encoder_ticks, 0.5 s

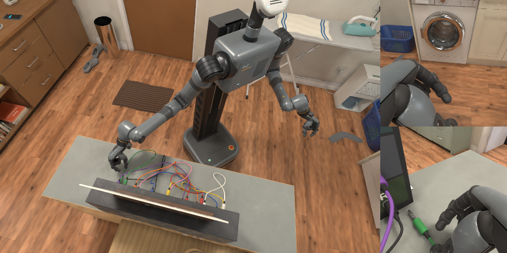R joints -20 11 69 100 25 -63 47, 113 -749 46, 51 -1 -86, -24 -96 -13, 10, tips 17 28 124, 25 65 125, 6 44 75, -13 40 67. L joints -13 25 -26 126 -19 -80 115, 482 239 87, 48 -30 -83, -35 -93 14, 12, tips 17 -27 123, 25 -66 125, 6 -44 75, -13 -40 67. Torso joints 717. Base. Camera 594 -684 1076, -43 31 -85, 52 85 5
1817,2170,2832,3180,2331,1336,2580,10,17,28,124,25,65,125,6,44,75,-13,40,67,1905,2334,1747,3476,1829,1132,3353,12,17,-27,123,25,-66,125,6,-44,75,-13,-40,67,717,0,0,2048

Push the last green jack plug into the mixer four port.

1932,2120,2842,3187,2045,1323,2832,10,17,28,124,25,65,125,6,44,75,-13,40,66,1905,2334,1747,3476,1829,1133,3353,12,17,-26,123,25,-66,125,6,-44,74,-13,-40,67,717,0,0,2048
